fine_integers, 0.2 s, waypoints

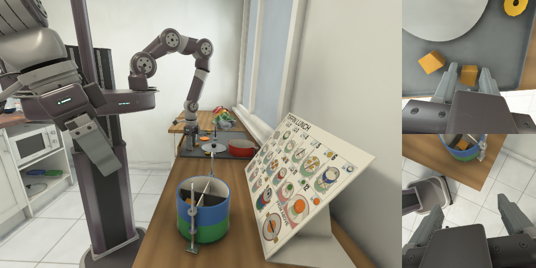R 536 -70 1119, 3 36 -93, 100 -9 0, 94. L 114 407 888, 0 0 -100, 54 -84 0, 40. Base. Camera 872 -117 1250, -75 59 -30, 61 79 1
53616,-7034,111878,-21164,-19299,-3913,9400,11356,40724,88835,-30091,-8899,-15,3980,0,0,0

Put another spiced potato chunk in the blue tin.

53615,-7032,111885,-21120,-19286,-4001,9400,11350,40724,88890,-30183,-8787,-61,3980,29,-30,-2
